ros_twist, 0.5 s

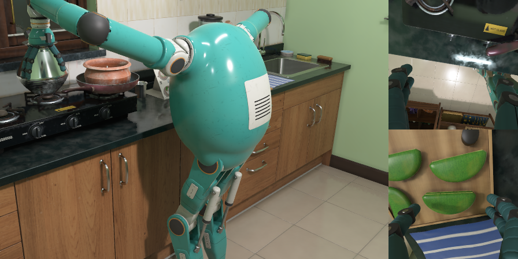R 280 -755 65, 0 0 -100, 96 -28 0, 109, tips 0 -64 146, 12 62 147, -12 62 147. L 353 508 299, 1 0 -100, 0 -100 0, 126, tips 0 75 145, 12 -74 147, -12 -74 147. Base. Camera -912 1399 661, 54 -76 -36, -81 -59 3

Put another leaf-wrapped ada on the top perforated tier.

right_twist: {linear: {x: -0.013, y: 0.002, z: -0.040}, angular: {x: 0.01, y: 0.01, z: -0.02}}
right_gripper: {position: 0.109}
right_thumb: {thumb_x: 0.000, thumb_y: 0.000, thumb_z: 0.000}
right_index: {index_x: 0.000, index_y: 0.000, index_z: 0.000}
right_middle: {middle_x: 0.000, middle_y: 0.000, middle_z: 0.000}
left_twist: {linear: {x: 0.000, y: 0.000, z: 0.000}, angular: {x: 0.00, y: 0.00, z: 0.00}}
left_gripper: {position: 0.126}
left_thumb: {thumb_x: 0.000, thumb_y: 0.000, thumb_z: 0.000}
left_index: {index_x: 0.000, index_y: 0.000, index_z: 0.000}
left_middle: {middle_x: 0.000, middle_y: 0.000, middle_z: 0.000}
cmd_vel: {linear: {x: 0.000, y: 0.000}, angular: {z: 0.000}}
